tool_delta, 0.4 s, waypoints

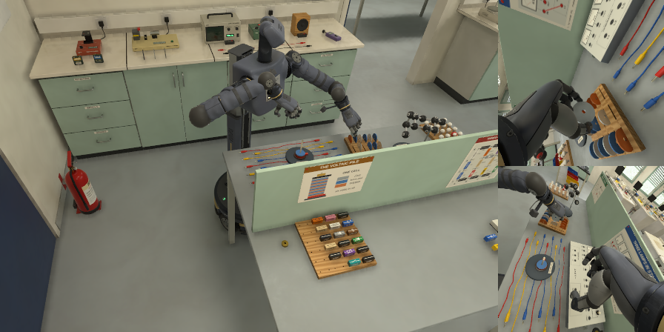R 204 889 1238, 1 99 11, 99 0 -13, 40, tips 15 9 116, 15 85 117, 7 43 74, -10 40 66, -22 39 60. L 596 1090 1395, 51 85 11, -18 -2 98, 30, tips 15 -15 124, 15 -75 125, 6 -44 64, -10 -41 58, -22 -41 52. Base. Camera 1238, 2 70 71, 100 -3 0

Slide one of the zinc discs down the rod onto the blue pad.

R500500500500500500501t500500500i500501501m500500500r500500500l500500500 L539499440499536504485t500492499i501507499r500500500l500500500
